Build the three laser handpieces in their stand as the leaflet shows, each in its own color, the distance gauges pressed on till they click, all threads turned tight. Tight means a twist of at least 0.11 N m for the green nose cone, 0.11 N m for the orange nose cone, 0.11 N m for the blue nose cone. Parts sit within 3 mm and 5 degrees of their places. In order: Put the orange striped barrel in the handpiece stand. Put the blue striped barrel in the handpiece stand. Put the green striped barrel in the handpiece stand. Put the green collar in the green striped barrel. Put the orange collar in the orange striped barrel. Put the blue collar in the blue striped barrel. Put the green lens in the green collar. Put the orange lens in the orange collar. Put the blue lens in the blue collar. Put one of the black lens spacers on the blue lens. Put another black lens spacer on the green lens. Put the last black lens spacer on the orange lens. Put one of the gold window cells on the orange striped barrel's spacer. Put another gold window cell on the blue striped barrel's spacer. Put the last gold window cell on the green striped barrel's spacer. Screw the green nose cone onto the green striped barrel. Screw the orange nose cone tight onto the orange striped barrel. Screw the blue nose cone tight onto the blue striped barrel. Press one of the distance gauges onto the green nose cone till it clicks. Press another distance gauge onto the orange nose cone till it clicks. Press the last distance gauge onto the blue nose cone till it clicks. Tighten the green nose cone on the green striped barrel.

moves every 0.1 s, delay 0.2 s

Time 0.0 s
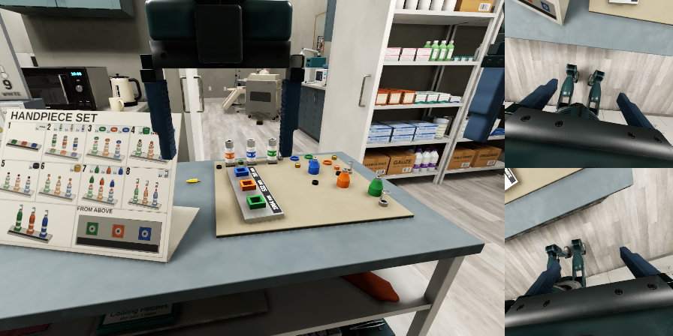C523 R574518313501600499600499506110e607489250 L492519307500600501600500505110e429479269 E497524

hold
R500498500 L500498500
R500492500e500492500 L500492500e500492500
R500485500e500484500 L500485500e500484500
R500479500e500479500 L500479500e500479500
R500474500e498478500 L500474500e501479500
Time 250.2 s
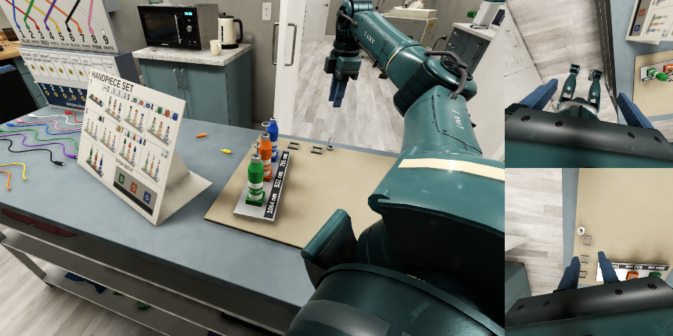C537 R559569414500600500501500400034e571533342 L438514283499600501569500573110e419474212 E453538

R511544509500501500500
R507534506
R503521503
R501509501
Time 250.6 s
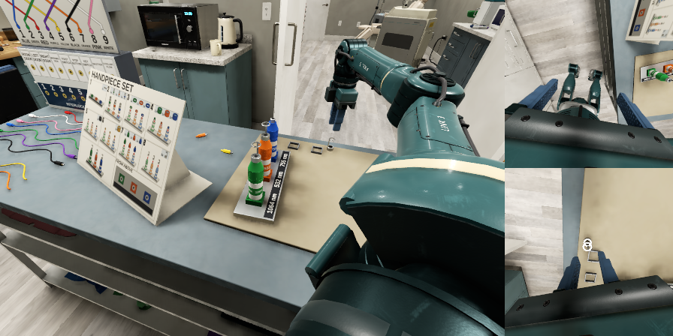C537 R565590418500600500501500400034e569538344 L438514283499600501569500573110e419474212 E453538

hold
hold
hold
R500506499
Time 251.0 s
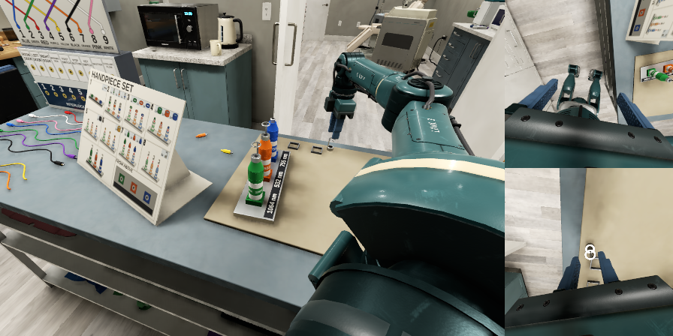C537 R565596419500600500501500400034e568540344 L438514283499600501569500573110e419474212 E453538

R500513498
R500522498
R500528499
R500524500
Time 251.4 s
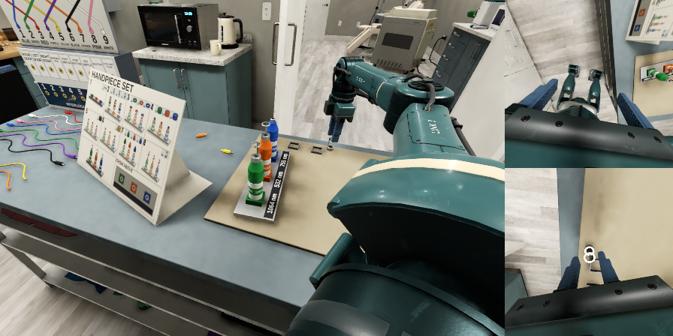C537 R565600418500600500500500400034e568541344 L438514283499600501569500573110e419474212 E453538

R500515500500500500466
R500506500
R500502500
hold
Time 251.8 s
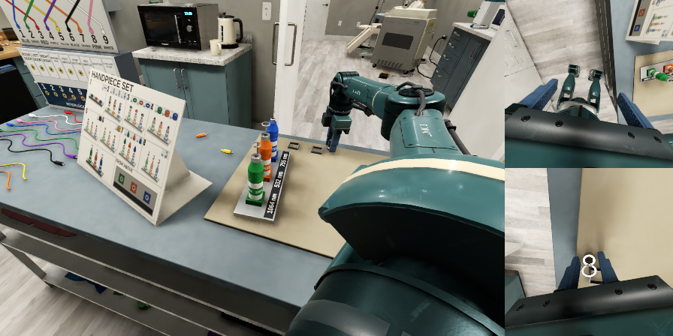C537 R565609418500600499501499400028e568544344 L438514283499600501569500573110e419474212 E453538

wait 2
R500499500
R499495500
R497488499
R490478496
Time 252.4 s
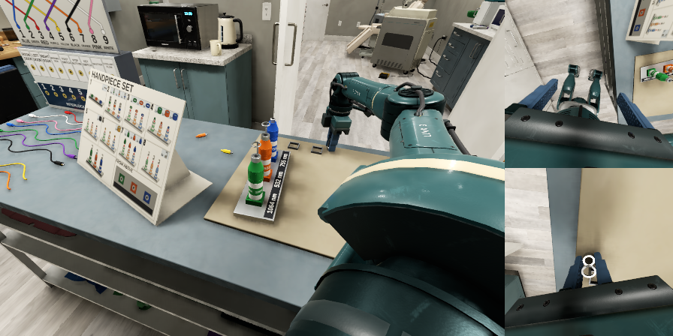C537 R565609418500600500501500400021e568544344 L438514283499600501569500573110e419474212 E453538

R481470493500502500500
R473468490500511500500
R468469489500522500500
R466471488500532500500
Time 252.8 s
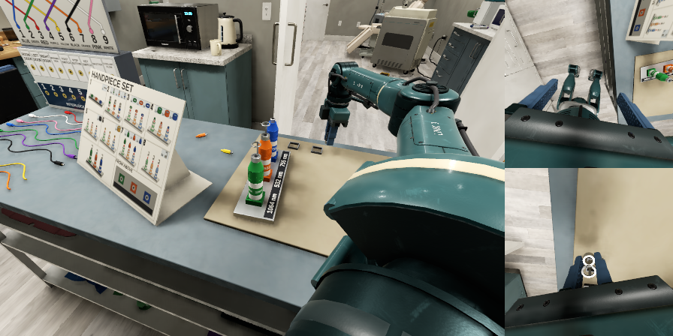C537 R561600417500600500499500400021e571541342 L438514283499600501569500573110e419474212 E453538

R465473488499539501500
R465473487499542501500
R464473488500542500500e493492503
R465474488500542500500e492490503
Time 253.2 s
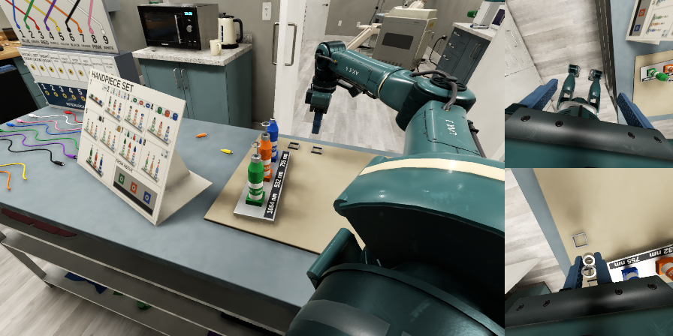C537 R547587412500600500456500410021e573539342 L438514283499600501569500573110e419474212 E453538

R465474487499542501500e489493506
R465474487499542501500e487494506
R466475488499541500500
R466476488500540500500
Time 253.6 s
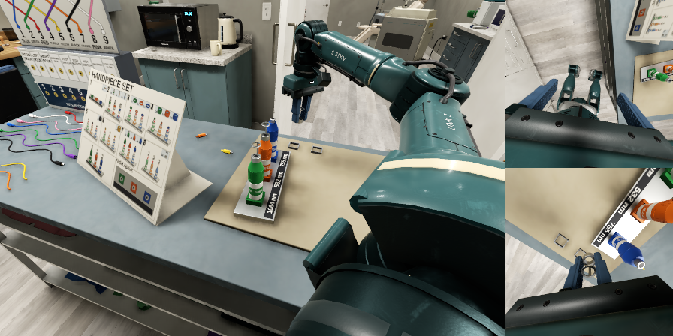C537 R531575406500600500412500453021e569536343 L438514283499600501569500573110e419474212 E453538

R468480489500536500500
R476490492499524500500
R486499495499512500500
R494502498
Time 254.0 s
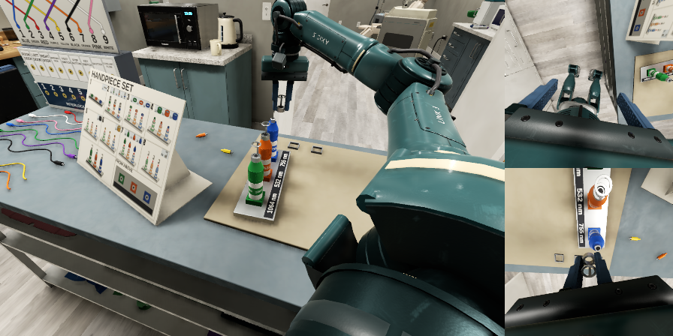C537 R517565401500600500401500510021e563532346 L438514283499600501569500573110e419474212 E453538

R498501499
hold
hold
R501504502
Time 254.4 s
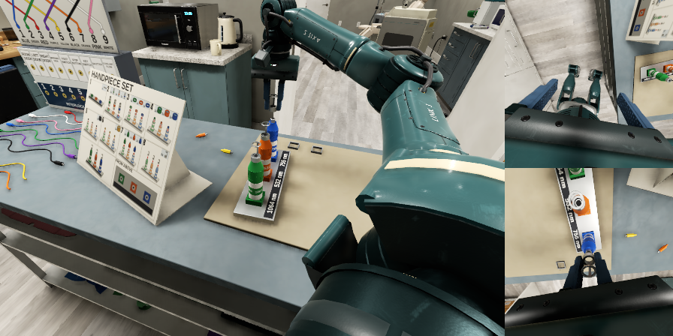C537 R513565400500600500402500521021e561532347 L438514283499600501569500573110e419474212 E453538

R501509503
R501513502
R501513501
R501511500
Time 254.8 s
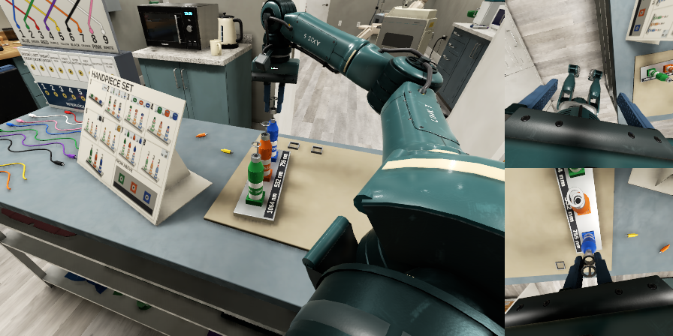C537 R513567400500600499402500521021e561532347 L438514283499600501569500573110e419474212 E453538

R500508500
R500507500
R500506500
hold
